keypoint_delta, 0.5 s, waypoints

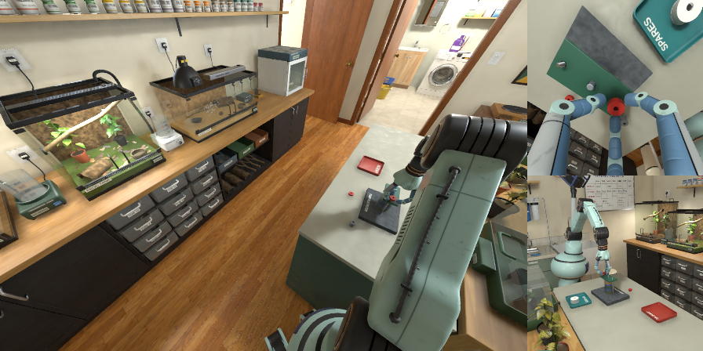R 557 588 483, 0 100 1, -40 1 -92, 32, tips 0 -24 146, 21 12 146, -21 12 146. Base. Camera 739, 0 69 73, 100 0 0

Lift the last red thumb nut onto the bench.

R500500500500500487499499512t500508501i497498500m506496501 B500500500
